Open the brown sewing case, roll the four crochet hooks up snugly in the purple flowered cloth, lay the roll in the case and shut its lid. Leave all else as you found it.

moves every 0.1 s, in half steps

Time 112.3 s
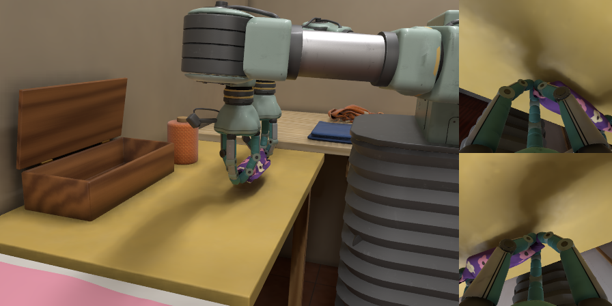C515 R520568508500600500598500520001t500495648i508506648m491507648e561496564 L505568462500600500433500575001t500505649i507493649m492493649e497502393

hold
hold
hold
hold
hold
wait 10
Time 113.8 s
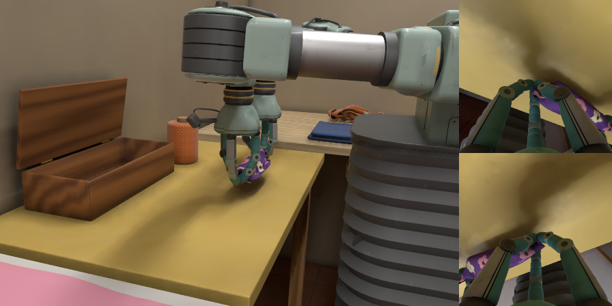C515 R520568508500600500598500520001t500495648i508506648m491507648e561496564 L505568462500600500433500575001t500505649i507493649m492493649e497502393

R500472498 L500472500
R496446498 L496448498500500502500
R482422495500504504500 L482424497502498504500
R466418492500506508500 L464418492502494506500
R437428487499510512500 L437428487504490510500
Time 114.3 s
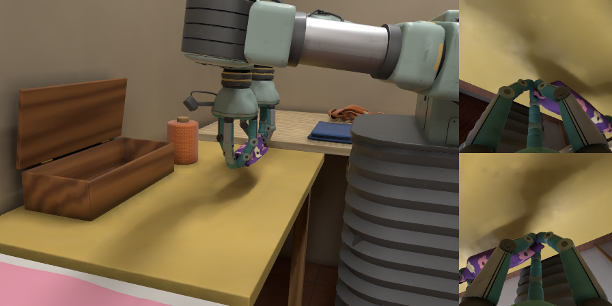C515 R517558508498600500598502518001t500495648i508506648m491507648e562490563 L502558462499600500433499574001t500505649i507493649m492493649e498496392

R413444484499514516500 L411444482505486514500
R395462481497518518500 L395464479507484516500
R387476479497518520500 L385476477507482518500
R385484479497518520500 L383484477509482520500
R385486479497518522500 L385484477509482520500
